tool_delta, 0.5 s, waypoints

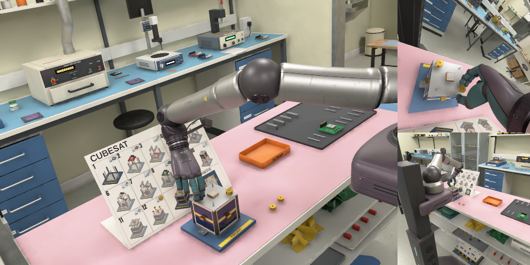R -92 598 911, 1 100 0, 29 0 -96, 27, tips 15 25 124, 23 68 125, 6 68 125, -10 41 65, -22 40 59. Base. Camera 1585, -6 41 91, 99 14 0

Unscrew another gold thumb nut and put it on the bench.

R500501499499499649501t500500500i500500500m500500500r500499500l501499501
